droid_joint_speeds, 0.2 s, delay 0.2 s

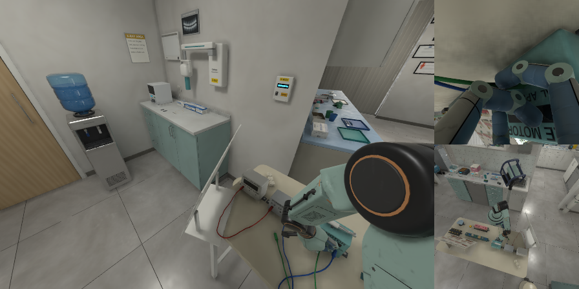R joints 1 22 127 -68 41 102, 363 -164 888, 3 -62 -78, 73 -53 44, 16, tips 0 27 99, 5 -7 126, -12 -4 127. Torso joints 250. Base. Camera 62 218 1521, 85 7 -52, 8 -100 0

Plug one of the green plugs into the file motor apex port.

[0.02, 0.03, -0.03, -0.01, -0.01, -0.02, 0.97, 0.000, 0.000, 0.000, 0.000, 0.000, 0.000, 0.000, 0.000, 0.000, 0.000, 0.000, 0.000, 0.00]
